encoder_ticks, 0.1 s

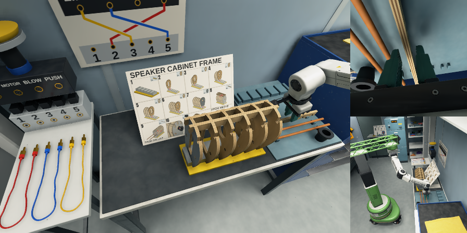R joints 105 78 -111 70 -116 66 -85, 492 -561 51, -15 -30 -94, 88 -48 1, 26. Torso joints 444. Base. Head -44 50. Camera 497 141 625, 46 -45 -77, -69 -72 0
3246,2937,783,2840,729,2794,1080,26,444,0,0,2048,1547,2618

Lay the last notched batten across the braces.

3240,2924,777,2823,722,2782,1079,26,445,0,0,2048,1548,2618
